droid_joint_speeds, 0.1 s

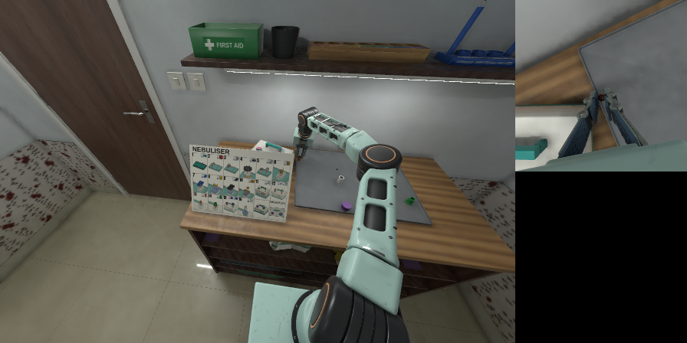R joints 26 82 75 59 -86 70 43, 760 9 63, 28 -5 -96, -18 -98 0, 14. Torso joints 392. Base. Camera 0 146 689, 69 9 -72, 13 -99 0

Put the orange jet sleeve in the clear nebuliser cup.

[0.10, -0.21, 0.27, 0.20, -0.02, 0.30, 0.13, 1.00, 0.003, 0.000, 0.000, 0.00]
